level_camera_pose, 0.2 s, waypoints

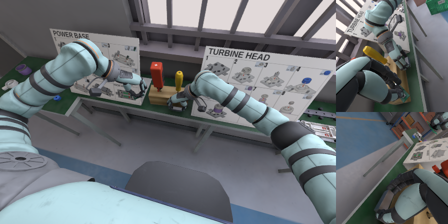R 25 509 304, 0 100 0, -98 0 19, 39, tips 13 12 104, 21 64 105, 6 64 105. L -129 379 293, 0 100 0, -96 0 -29, 8, tips 13 -28 105, 21 -48 106, 6 -50 105. Base. Head 14 52. Camera 1323, -3 87 49, 100 4 0
R506627326500600500402500519039t500500500i500500500m500500500 L468595323500600500404500471008t500500500i500500500m500500500 B500500500 E500500

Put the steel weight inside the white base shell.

R509617325500600500403500526025t501513498i499493499m500493498 L468595323500600500404500471000t499493498i499503499m500503498
